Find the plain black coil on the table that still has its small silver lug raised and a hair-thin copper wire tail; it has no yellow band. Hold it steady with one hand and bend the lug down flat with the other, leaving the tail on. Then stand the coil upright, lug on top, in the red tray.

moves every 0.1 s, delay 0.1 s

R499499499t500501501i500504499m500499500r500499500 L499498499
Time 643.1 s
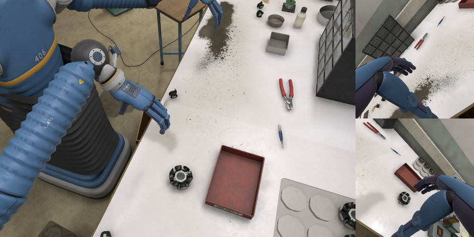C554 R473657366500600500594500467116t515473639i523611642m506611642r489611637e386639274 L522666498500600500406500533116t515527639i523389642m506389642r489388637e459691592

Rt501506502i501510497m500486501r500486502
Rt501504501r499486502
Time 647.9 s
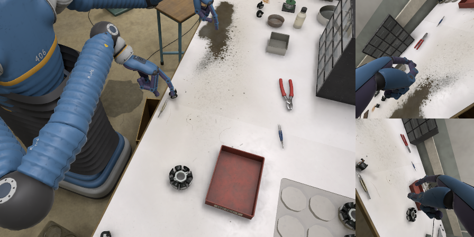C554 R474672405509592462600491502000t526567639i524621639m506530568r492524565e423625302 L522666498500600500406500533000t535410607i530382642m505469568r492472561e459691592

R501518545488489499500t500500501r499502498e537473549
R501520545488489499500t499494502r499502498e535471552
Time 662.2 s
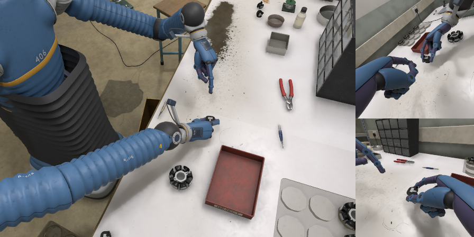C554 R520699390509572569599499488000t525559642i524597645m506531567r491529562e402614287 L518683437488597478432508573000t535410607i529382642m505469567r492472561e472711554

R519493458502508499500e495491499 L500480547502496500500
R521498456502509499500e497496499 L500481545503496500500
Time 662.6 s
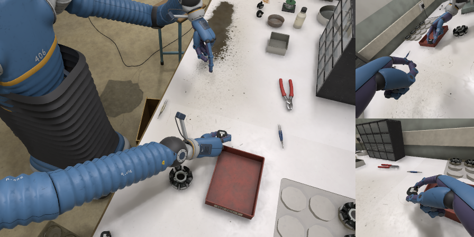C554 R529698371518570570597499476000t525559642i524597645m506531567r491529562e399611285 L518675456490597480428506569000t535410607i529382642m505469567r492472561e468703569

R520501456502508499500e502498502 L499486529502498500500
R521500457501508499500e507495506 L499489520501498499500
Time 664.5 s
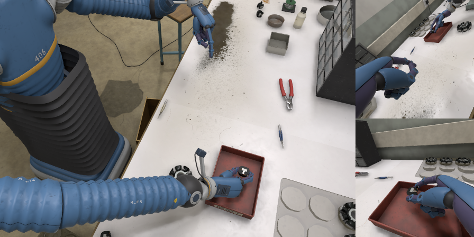C554 R542706346529567568593499462000t525559642i524597645m506531567r491529562e403611288 L518671466490598482426505567000t535410607i529382642m505469567r492472561e466700576

R497511499
R497508500
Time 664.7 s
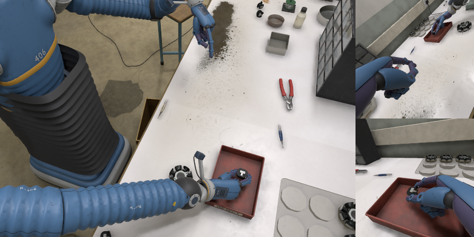C554 R542709345529567568593499462000t525559642i524597645m506531567r491529562e402615286 L519672466490598482426505567000t535410607i529382642m505469567r492472561e466700576

R498506500
R498503501
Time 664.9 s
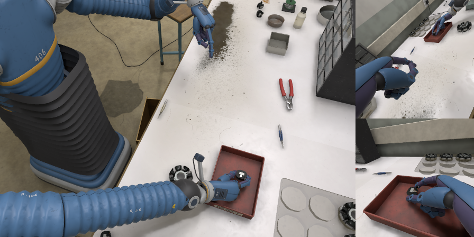C554 R542711345529567568593499462000t525559642i524597645m506531567r491529562e402618285 L519671465490598482426505567000t535410607i529382642m505469567r492472561e466700576

hold
hold
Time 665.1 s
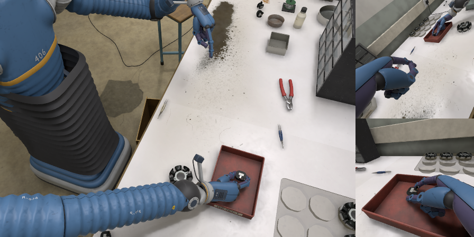C554 R541712345529567568593499462000t525559642i524597645m506531567r491529562e401619285 L519671466490598482426505567000t535410607i529382642m505469567r492472561e466700576

hold
Rt500502499i500510498
hold
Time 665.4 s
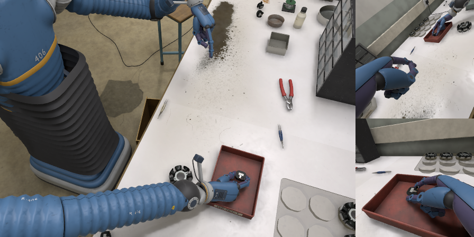C554 R541712345529567568593499462000t525559642i524598645m506531567r491529562e401619285 L518671466490598482426505567000t535410607i529382642m505469567r492472561e466700576

Rt500502499i499510498
Rt500503499i500510497
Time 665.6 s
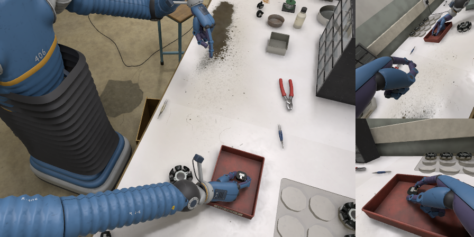C554 R541712345529567568593499462000t525561641i524606643m506531567r491529562e401619285 L518671466490598482426505567000t535410607i529382642m505469567r492472561e466700576

Ri501509497
Ri501506498
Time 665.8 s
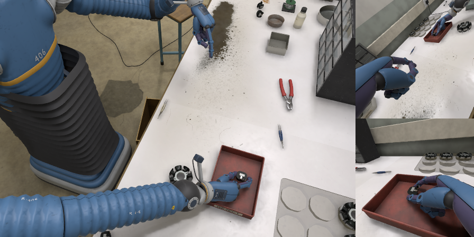C554 R541712345529567568593499462000t525563641i524612641m506531567r491529562e401619285 L518671466490598482426505567000t535410607i529382642m505469567r492472561e466700576

Rt501502499
Rt500501500i500501501
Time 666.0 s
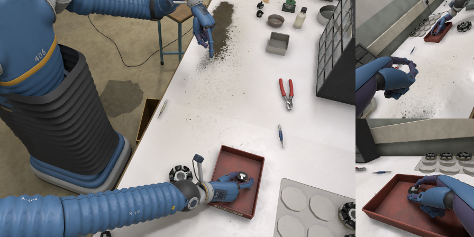C554 R541712345529567568593499462000t525564640i525616640m506531567r491529562e401619285 L519671466490598482426505567000t535410607i529382642m505469567r492472561e466700576

hold
Ri500502500
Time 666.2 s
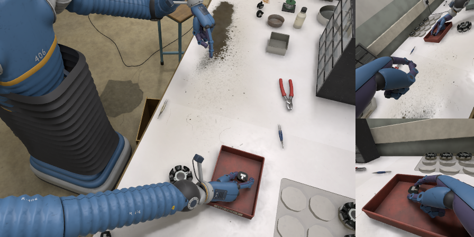C554 R541712345529567568593499462000t526564640i525617641m506531567r491529562e401619285 L518671466490598482426505567000t535410607i529382642m505469567r492472561e466700576

Rt500497501i501504499
hold
